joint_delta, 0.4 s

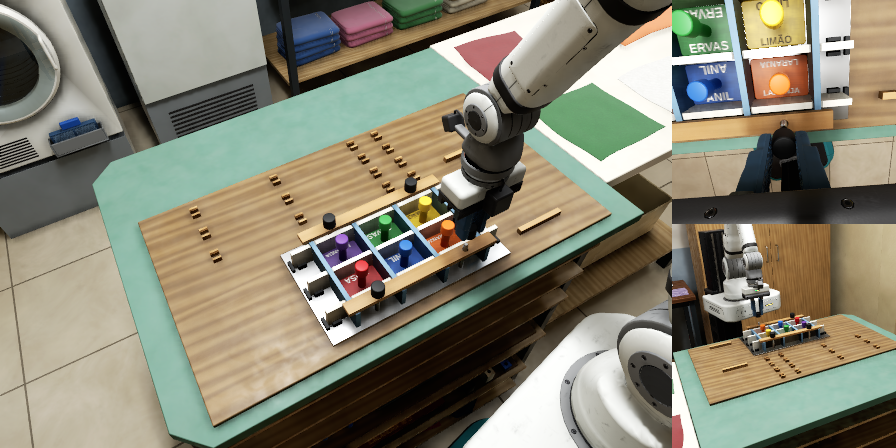R joints 14 11 142 -1 26 -1, 369 -77 122, 1 -1 -100, -21 -98 1, 20. Torso joints 564. Base. Camera 119 373 719, 51 -39 -77, -65 -76 -5

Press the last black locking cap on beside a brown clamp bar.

R502524503500474499489 B500500500
